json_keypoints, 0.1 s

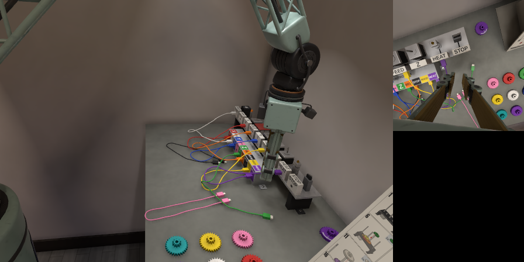R 657 -428 127, 2 1 -100, -95 -31 -2, 26. Base. Camera -18 -588 573, 75 48 -45, 56 -82 8
{"arm": {"points": [655.2, -428.3, 246.7, 678.9, -420.4, 127.1, 635.3, -434.8, 126.3]}, "base": [0.0, 0.0, 0.000]}

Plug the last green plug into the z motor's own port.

{"arm": {"points": [625.1, -463.8, 236.1, 647.4, -458.4, 116.2, 602.9, -469.4, 116.1]}}
